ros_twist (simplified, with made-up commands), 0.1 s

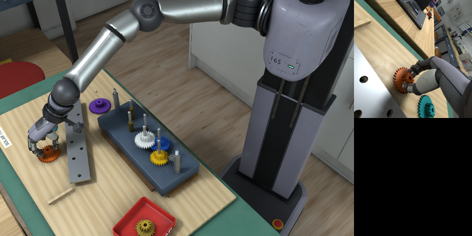R 633 -440 892, 0 -1 -100, 90 -45 0, 23, tips 13 20 105, 20 58 105, 5 54 106, -8 34 55. Base. Camera 928 239 1730, -54 -40 -74, -60 80 1

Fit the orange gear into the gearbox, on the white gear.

twist: {linear: {x: -0.001, y: 0.002, z: 0.029}, angular: {x: 0.00, y: 0.00, z: 0.00}}
gripper: {position: 0.005}
thumb: {thumb_x: 0.000, thumb_y: 0.013, thumb_z: -0.001}
index: {index_x: -0.002, index_y: -0.009, index_z: -0.002}
middle: {middle_x: 0.000, middle_y: 0.000, middle_z: 0.000}
ring: {ring_x: 0.000, ring_y: 0.000, ring_z: -0.016}
cmd_vel: {linear: {x: 0.000, y: 0.000}, angular: {z: 0.00}}
